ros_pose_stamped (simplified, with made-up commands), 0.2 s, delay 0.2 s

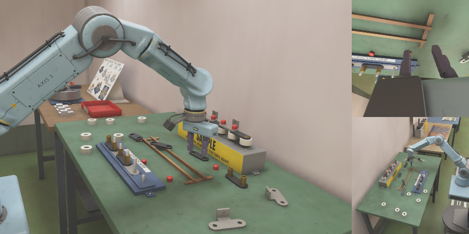R 654 -42 97, 0 0 -100, 34 -94 0, 41. Base. Camera 133 -800 454, 50 82 -28, 86 -50 5
pose: {position: {x: 0.6538, y: -0.0416, z: 0.0968}, orientation: {x: -0.985, y: -0.171, z: -0.001, w: 0.001}}
gripper: {position: 0.0406}
base: {forward: 0.0000, left: 0.0000, turn_left: 0.000}

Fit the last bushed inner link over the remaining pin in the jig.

pose: {position: {x: 0.6758, y: -0.0647, z: 0.0965}, orientation: {x: -0.949, y: -0.317, z: 0.000, w: 0.001}}
